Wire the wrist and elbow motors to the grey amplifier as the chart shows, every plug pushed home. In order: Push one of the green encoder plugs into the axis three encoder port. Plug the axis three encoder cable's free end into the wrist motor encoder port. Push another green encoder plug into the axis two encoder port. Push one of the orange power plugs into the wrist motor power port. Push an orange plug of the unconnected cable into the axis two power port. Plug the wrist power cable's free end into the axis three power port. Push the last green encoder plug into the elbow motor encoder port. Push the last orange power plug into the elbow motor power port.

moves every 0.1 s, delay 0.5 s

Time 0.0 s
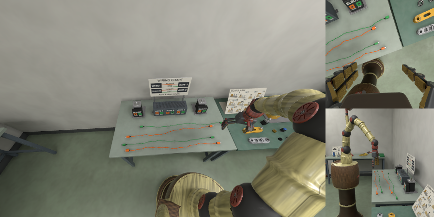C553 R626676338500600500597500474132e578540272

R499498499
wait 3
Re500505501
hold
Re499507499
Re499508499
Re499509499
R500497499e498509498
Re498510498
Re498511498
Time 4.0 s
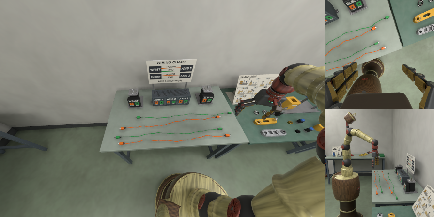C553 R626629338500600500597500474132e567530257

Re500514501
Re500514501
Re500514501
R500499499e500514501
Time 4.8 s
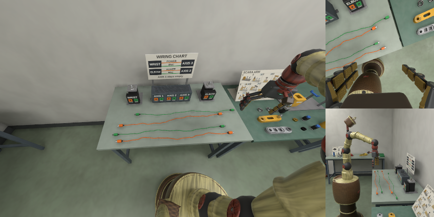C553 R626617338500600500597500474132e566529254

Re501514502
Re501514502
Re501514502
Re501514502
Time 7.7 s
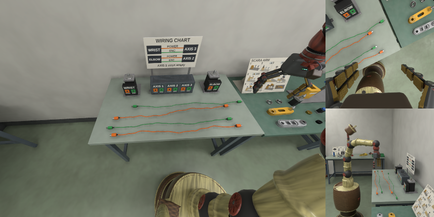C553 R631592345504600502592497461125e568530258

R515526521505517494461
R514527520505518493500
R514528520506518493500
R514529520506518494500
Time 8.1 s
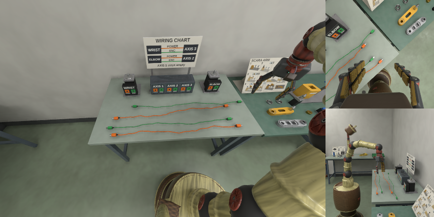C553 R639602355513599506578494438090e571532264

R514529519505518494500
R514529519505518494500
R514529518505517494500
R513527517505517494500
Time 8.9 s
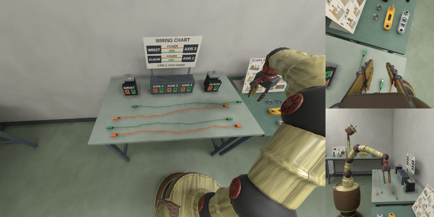C553 R652628373533594506534494406042e577541279

R501502502
hold
hold
hold
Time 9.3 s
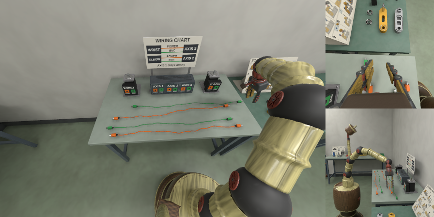C553 R657639380541591503511498401042e580548288

hold
R500497498
hold
hold
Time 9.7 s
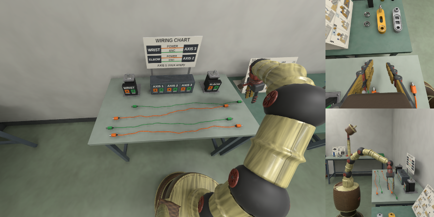C553 R658642382544590502506500400042e581550291

hold
hold
R497505507
R495512516
R493521527500501500500
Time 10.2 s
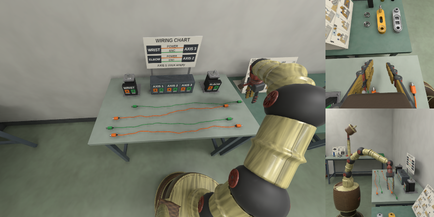C553 R658641382544590502506500400042e580550290

R492526534
R493530531
R497529522
R500522511
R501515503
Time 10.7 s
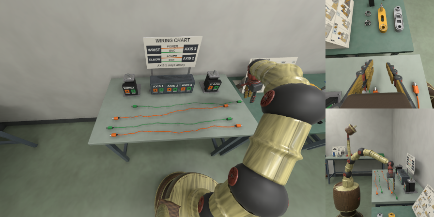C553 R657644385543590502506500400042e581552294

R501506499
hold
hold
hold
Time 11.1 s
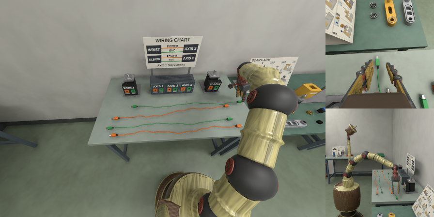C553 R655657397543590501505499400042e583562305

R501507499500500500488
R502514500500499500482
R502513500
R502505499501500500500
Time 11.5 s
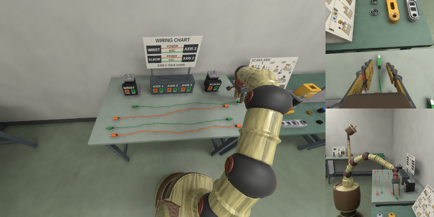C553 R655662399544590502505500400042e584564306

hold
hold
R499499499
R499499499500500500476
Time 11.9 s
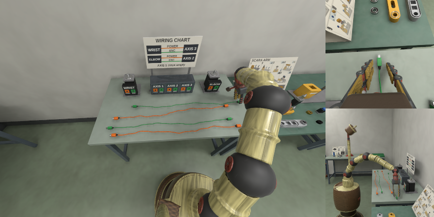C553 R656665399543590502505500400042e584566307

R500499499
R500498499
hold
hold
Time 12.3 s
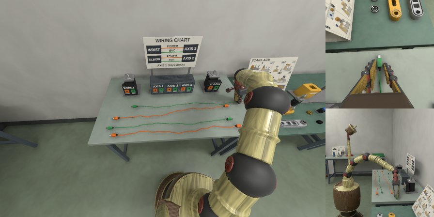C553 R657666399543590503505500400024e585566307

hold
hold
hold
R498495499
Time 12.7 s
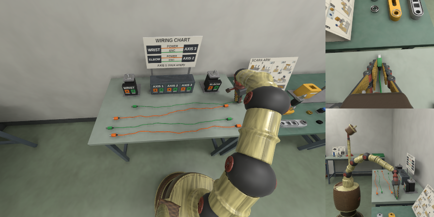C553 R657667399543590503505500400016e585566307

R495490499499499499500
R490482499498497497500
R485476498496496495500
R480472498493493493500
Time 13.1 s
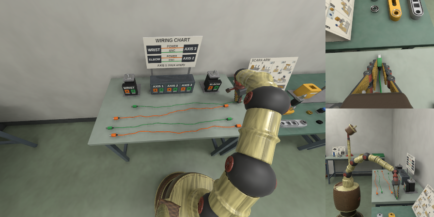C553 R657667399543590503505500400015e585566307

R476474498491491491500
R473476498490490489500
R470480497489489488500
R468482497489489488500
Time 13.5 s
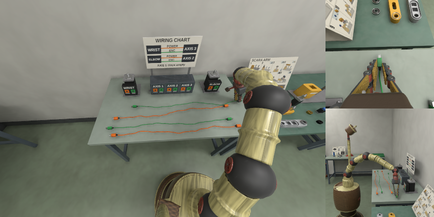C553 R654662399546589502508498400015e583565306

R466485497489489488500
R466488498489489488500
R465491497489489489500
R465493497490489489500
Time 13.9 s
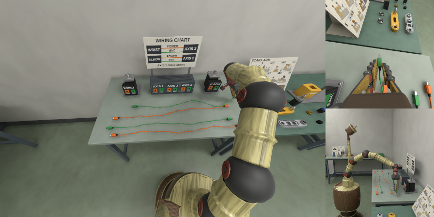C553 R643652398558581498521483404015e574560305

R465494497490489488500
R465496497490490488500
R465497498489490489500
R466499499489489489500
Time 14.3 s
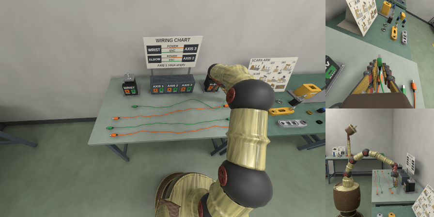C553 R629646397572569497532463413015e564557304

R465500499490489488500
R465500499490489488500
R465501500489489489500
R465503500489489489500
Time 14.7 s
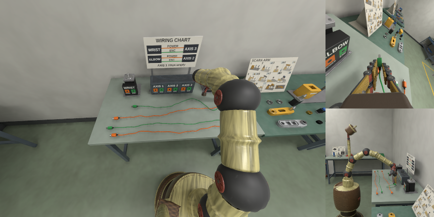C553 R614644397583555501537445425015e554556303

R465504501490489488500
R466504502490489488500
R466505503490489489500
R466507504490489489500
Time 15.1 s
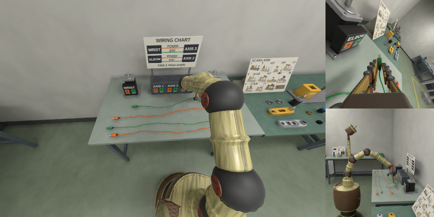C553 R598645397591541508537428442015e545558304

R467508505490489488500
R468510507490488488500
R469511508490488488500
R470513510490489489500
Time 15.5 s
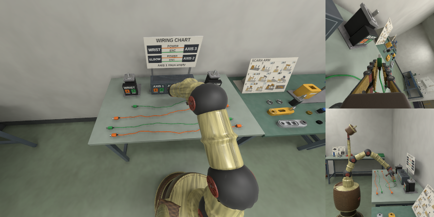C553 R583647398595526518532414461015e536562305

R473513512490489489500
R477513513491490490500
R482513513492491491500
R488509511495493494500
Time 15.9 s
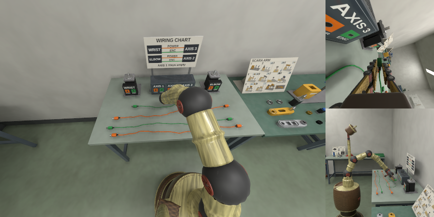C553 R568652401594514531521404479015e528567307

R494505507497495496500
R498501502
hold
hold
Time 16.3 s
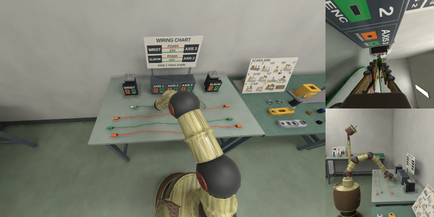C553 R557658407590504544507400495015e521574311

hold
hold
R502498499
hold
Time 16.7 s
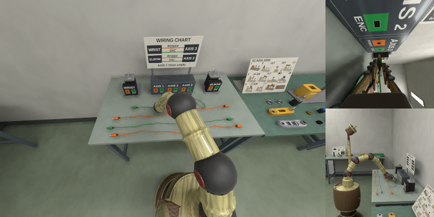C553 R555661409587502549502400500015e519578313

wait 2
R501497502500500499500
R501497505500499499500
R501498507500499499500
R501498507500499499500
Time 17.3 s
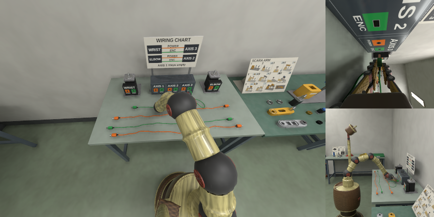C553 R555661410587502549502400500015e519578313

R500498506
R500498506
R502498505
R503498505
R502498505
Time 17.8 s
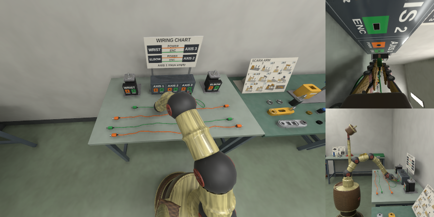C553 R555660412587501549501400500015e519579314

R500498507
R500498506
hold
hold
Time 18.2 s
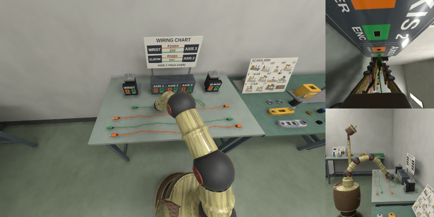C553 R555660415587500550500400500015e520581315

R502498506500498500500
R502498510500497500500
R502498513
R502498512
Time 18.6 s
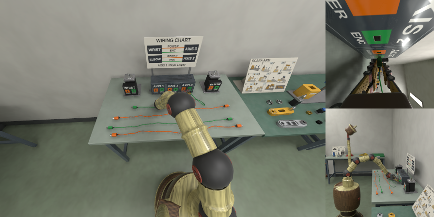C553 R555660417587500549500400500015e520582317

hold
R503498512
hold
hold
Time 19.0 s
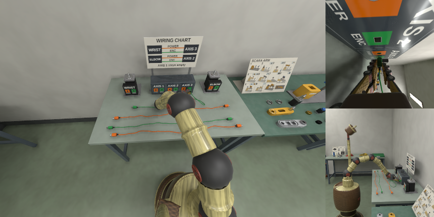C553 R555660419587500550500400500015e520583318

hold
R503498505500498501500
R502498500500499501500
R502498497
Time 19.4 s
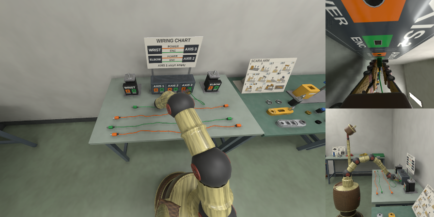C552 R555660421587500549499400500015e520584320

R502498496
hold
hold
R501498497500501500527
hold
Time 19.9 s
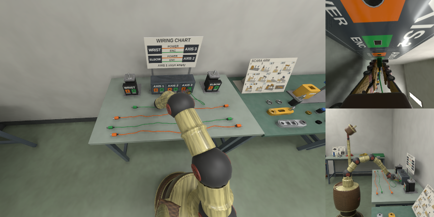C553 R555660419587500549500400500015e520583318

hold
hold
hold
hold
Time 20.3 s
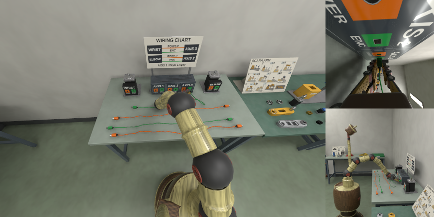C553 R555660418587500550500400500015e520582316

hold
hold
hold
hold
